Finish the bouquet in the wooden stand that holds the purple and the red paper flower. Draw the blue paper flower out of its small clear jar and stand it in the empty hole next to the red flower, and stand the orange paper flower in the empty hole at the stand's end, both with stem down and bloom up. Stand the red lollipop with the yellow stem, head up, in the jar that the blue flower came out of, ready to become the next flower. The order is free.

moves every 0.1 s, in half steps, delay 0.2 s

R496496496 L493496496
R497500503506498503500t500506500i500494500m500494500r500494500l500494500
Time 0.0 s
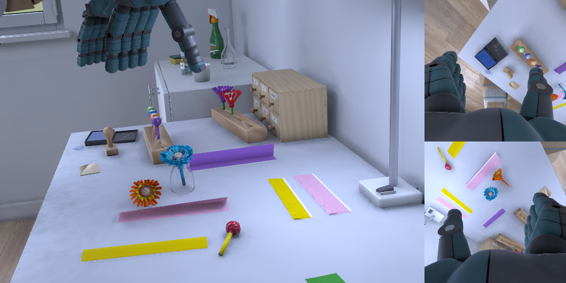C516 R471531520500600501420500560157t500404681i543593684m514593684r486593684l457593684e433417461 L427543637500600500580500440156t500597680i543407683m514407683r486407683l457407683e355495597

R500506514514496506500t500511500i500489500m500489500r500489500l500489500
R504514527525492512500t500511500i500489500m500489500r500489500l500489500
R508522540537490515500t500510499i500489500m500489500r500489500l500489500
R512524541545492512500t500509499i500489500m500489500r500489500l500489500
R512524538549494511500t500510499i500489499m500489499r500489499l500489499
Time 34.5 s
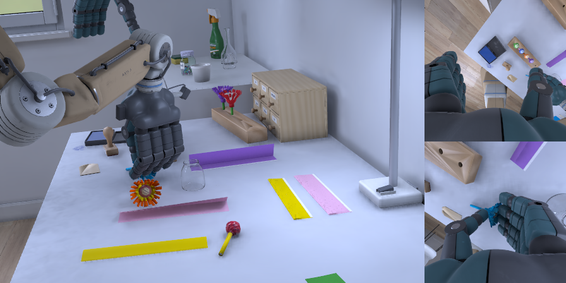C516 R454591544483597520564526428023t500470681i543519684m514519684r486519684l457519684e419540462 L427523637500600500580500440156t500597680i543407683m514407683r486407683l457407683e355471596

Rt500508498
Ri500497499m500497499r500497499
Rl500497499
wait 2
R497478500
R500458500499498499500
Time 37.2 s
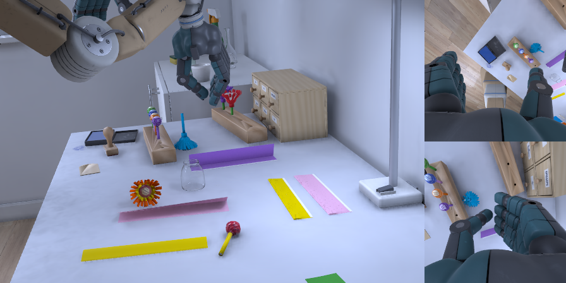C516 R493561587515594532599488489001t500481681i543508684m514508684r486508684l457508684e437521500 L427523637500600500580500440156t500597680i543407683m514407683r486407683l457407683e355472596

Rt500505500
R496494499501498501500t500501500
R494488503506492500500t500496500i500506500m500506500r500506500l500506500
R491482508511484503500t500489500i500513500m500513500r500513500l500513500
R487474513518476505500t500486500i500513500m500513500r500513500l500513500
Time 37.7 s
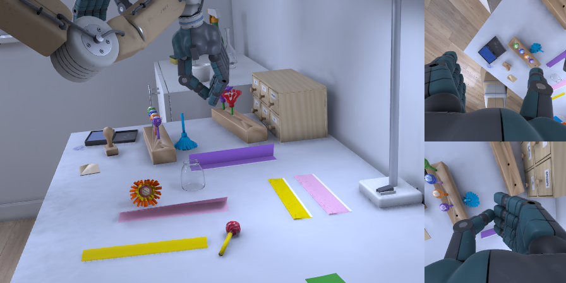C516 R493561588515594532599488489000t500487681i543507684m514507684r486507684l457507684e437521500 L427523637500600500580500440156t500597680i543407683m514407683r486407683l457407683e355472596

R483466514525470506500i500512500m500512500r500512500l500512500
R479458510532464508500
R472454505535462510500
R466454497537462515500
R463454491538464516500
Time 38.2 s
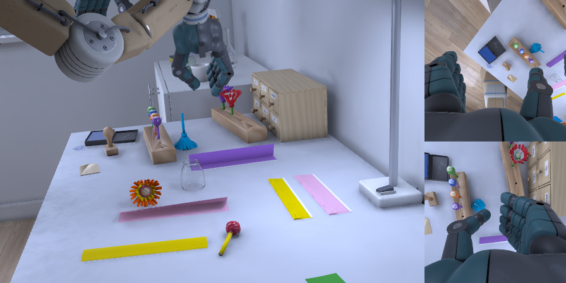C516 R489554591500586552599492512023t500474681i543523684m514523684r486523684l457523684e441520492 L427523637500600500580500440156t500597680i543407683m514407683r486407683l457407683e355472596

R466456488536470520500
R470458490531474520500
R479464490525480517500
R485470493518488513500
R489480494513492507500
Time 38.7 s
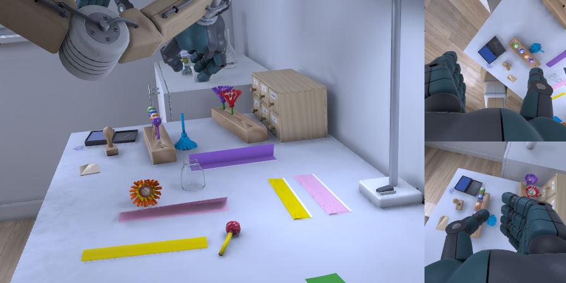C516 R481542590470563571591498540026t500473681i543524684m514524684r486524684l457524684e446517480 L427523637500600500580500440156t500597680i543407683m514407683r486407683l457407683e355472596

R493486496507496504500
L489496494
R496496499500500500500
R497496500
hold
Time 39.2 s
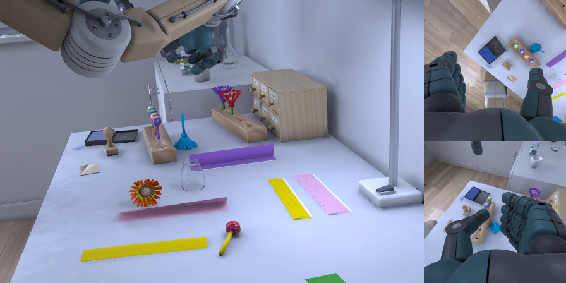C516 R479538589460553575588500547026t500473681i543524684m514524684r486524684l457524684e447516479 L427522637500600500580500440156t500597680i543407683m514407683r486407683l457407683e354472596

hold
R496504499e501504516 L490506496e506486497
R496518499e501518516 L490518496e506502497
R496532499e501532516 L490532493e506516500
R497540500e501538516 L492542494e506524500
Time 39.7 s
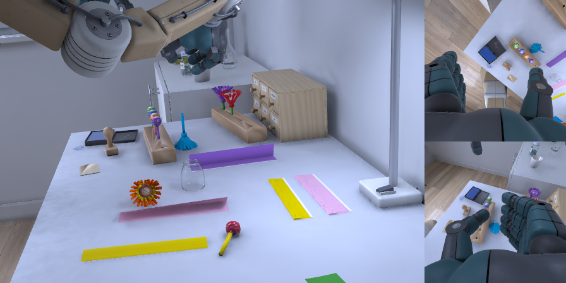C516 R479539589460553575588500547026t500473681i543524684m514524684r486524684l457524684e447516479 L427523637500600500580500440156t500597680i543407683m514407683r486407683l457407683e354473596

R496548499e501540516 L490550496e506530500
R496544499e501538516 L490544496e506528500
R496536499e503536514 L492536494e506524500
R496530499e505534514 L492532494e507520502
R497532497e504534516 L492534494e507522502
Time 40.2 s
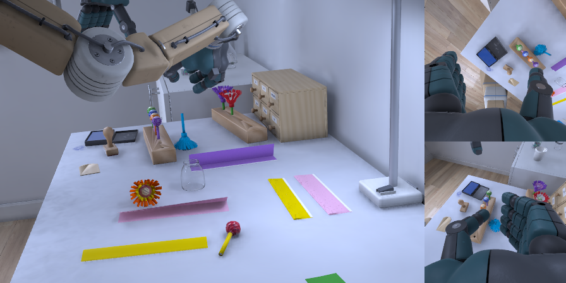C516 R479550589460553575588500547026t500473681i543524684m514524684r486524684l457524684e447527479 L427535637500600500580500440156t500597680i543407683m514407683r486407683l457407683e354486597

R499532499e504534516 L493534496e507520502
R497534500e504536516 L493536496e507522502
R497536500e504538516 L492536497e507524502
R496536499e503538514 L492536497e506526503
R496532499e504536513 L493534496e506526503
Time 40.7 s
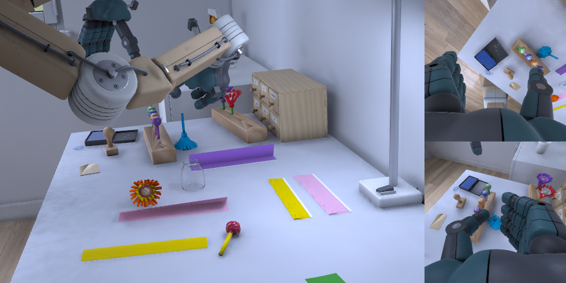C516 R479562589460553575588500547026t500473681i543524684m514524684r486524684l457524684e447538479 L427546637500600500580500440156t500597680i543407683m514407683r486407683l457407683e355498597

R496530499e505536514 L493532496e507524502
R496534499e505536514 L493536496e507526502
R497534500e504536516 L494534497e506526503
R497530500e505536514 L494532497e507526504
R497522500e508534511 L493524498e507524504
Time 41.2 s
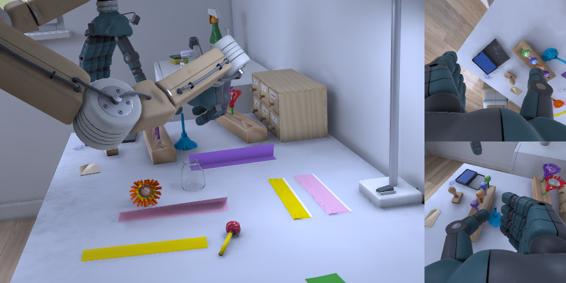C516 R479572589460553575588500547026t500473681i543524684m514524684r486524684l457524684e448549478 L427557637500600500580500440156t500597680i543407683m514407683r486407683l457407683e355511598

R497510497e507524510 L492512497e507512504
hold
L494494497
hold
hold
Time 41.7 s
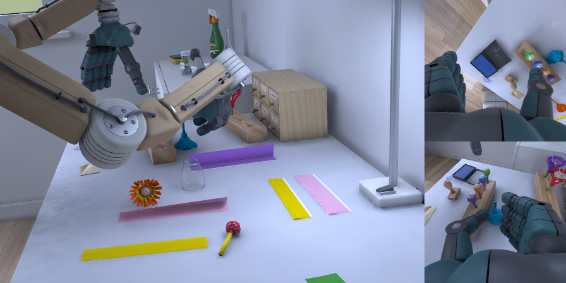C516 R479578589460553575588500547026t500473681i543524684m514524684r486524684l457524684e449556477 L426563637500600500580500440156t500597680i543407683m514407683r486407683l457407683e355520599

hold
R490506513
R483514525
R480518531
R480518531
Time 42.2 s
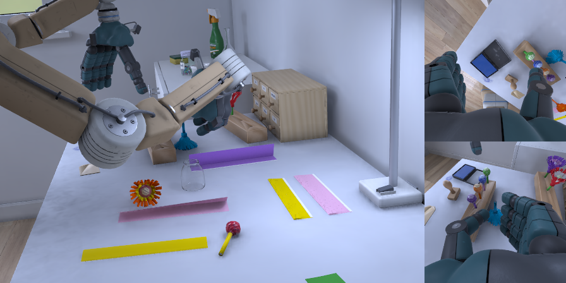C516 R478579590460553575588500547026t500473681i543524684m514524684r486524684l457524684e449557478 L426562637500600500580500440156t500597680i543407683m514407683r486407683l457407683e355519599

R484512524
R488506517
R493502507
hold
hold
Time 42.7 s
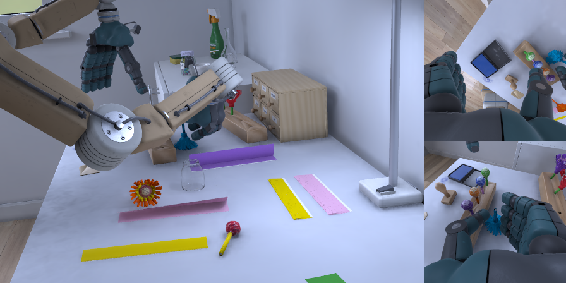C516 R475583597460553575588500547026t500473681i543524684m514524684r486524684l457524684e446560485 L426562637500600500580500440156t500597680i543407683m514407683r486407683l457407683e355520599

hold
Rt500504500i500497500m500497500r500497500l500497500
Rt500506500i500494500m500494500r500494500l500494500
hold
Rt500506500i500494500m500494500r500494500l500494500
Rt500506500i500494500m500494500r500494500l500494500
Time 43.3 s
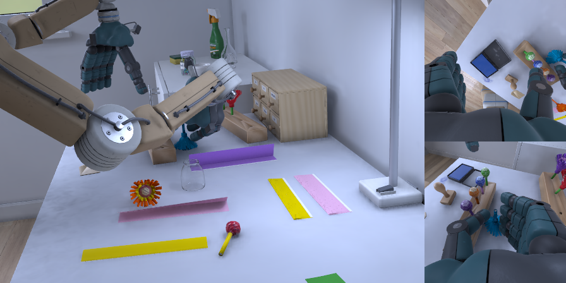C516 R474584597460553575588500547022t500475681i543522684m514522684r486522684l457522684e445560485 L426563637500600500580500440156t500597680i543407683m514407683r486407683l457407683e355520599

Rt500506500i500494500m500494500r500494500l500494500
Rt500506500i500494500m500494500r500494500l500494500
Rt500506500i500494500m500494500r500494500l500494500
Rt500506500i500494500m500494500r500494500l500494500
Rt500502498i500499499m500499499r500499499l500499499
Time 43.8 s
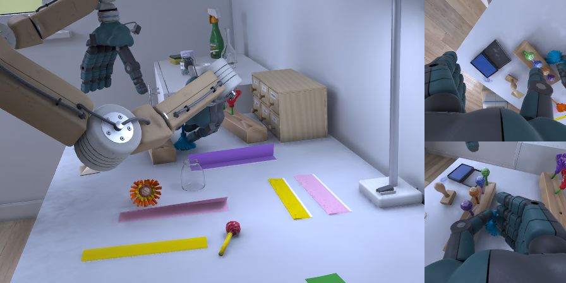C516 R474584597460553575588500547004t500483681i543512684m514512684r486512684l457512684e445560485 L426563637500600500580500440156t500597680i543407683m514407683r486407683l457407683e355520599

R497496500t500505497
Rt500508496i500498498m500498498r500499498l500498498
Rt500507497r500498499
Rr500497499
hold
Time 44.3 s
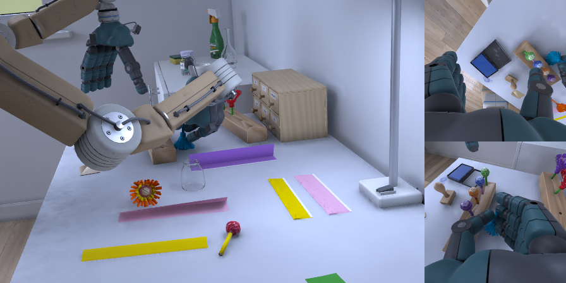C516 R474584597460553575588500547001t500485680i543511683m514511683r486511683l457511683e445560485 L426563637500600500580500440156t500597680i543407683m514407683r486407683l457407683e355520599

R496496499
hold
hold
R503484500
R510472502
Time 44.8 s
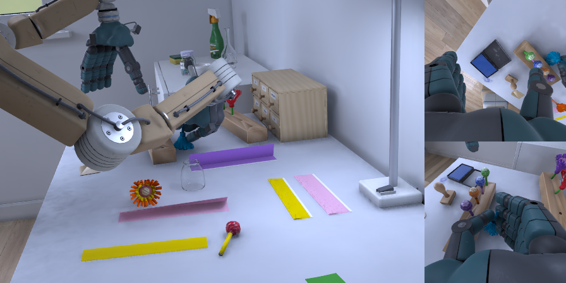C516 R474584597460553575588500547000t500485680i543511683m514511683r486511683l457511683e445560485 L426563637500600500580500440156t500597680i543407683m514407683r486407683l457407683e355520599

R516464502
R514466500
R510472502
R506480500
hold
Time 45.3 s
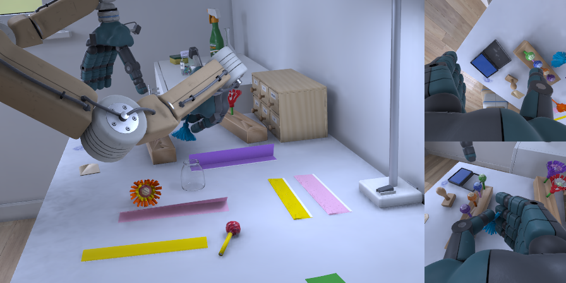C516 R477578598460553575588500547000t500486679i543511683m514511683r486511683l457511683e448556486 L426563637500600500580500440156t500597680i543407683m514407683r486407683l457407683e355520599

R499492499 L493496496
hold
R497496500
R497496500500498497500
R497492500502494490500
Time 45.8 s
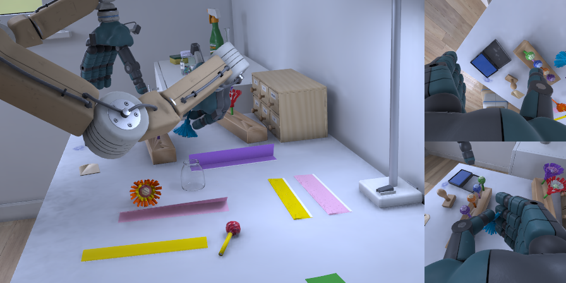C516 R479576598460553575588500547000t500486679i543511683m514511683r486511683l457511683e449555487 L426562637500600500580500440156t500597680i543407683m514407683r486407683l457407683e355520599

R497488500503490483500
R497484500508486473500
R500480500508482465500
R500478500508478459500
R500476500508476459500
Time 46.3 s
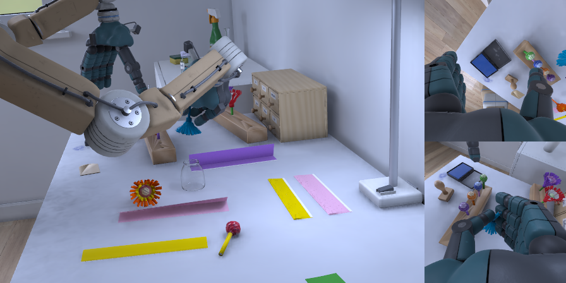C516 R479574598463556574583484554000t500486679i543511683m514511683r486511683l457511683e450554487 L426562637500600500580500440156t500597680i543407683m514407683r486407683l457407683e355520599

R501476501506476461500
R501476501508474462500t500504499m500496499r500496499
R501478501508472462500
R503480500506472461500
R503480500505472462500
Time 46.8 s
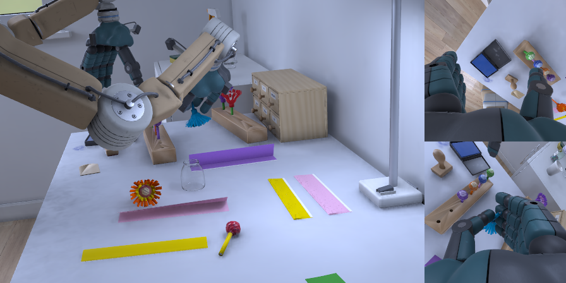C516 R480569598469564570556453568000t500486679i543511683m514511683r486511683l457511683e451552489 L426562637500600500580500440156t500597680i543407683m514407683r486407683l457407683e355520599

R501484499505470465500
R500486500503468466500
R499488501503466469500
R499490501503464469500
R497492500503464472500
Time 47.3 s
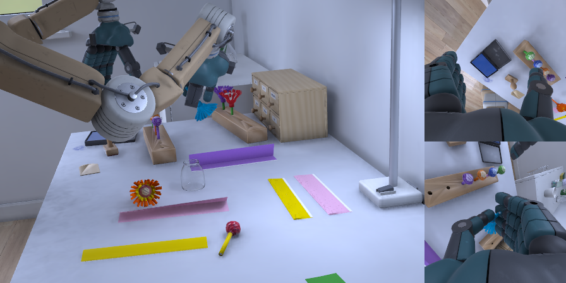C516 R481565599473571565514436576000t500486680i543510683m514510683r486510683l457510683e452549493 L426562637500600500580500440156t500597680i543407683m514407683r486407683l457407683e355520599

R496496499503462475500
R493500498503460477500
R492502497503458477500
R492504497505456479500
R490508496505456482500
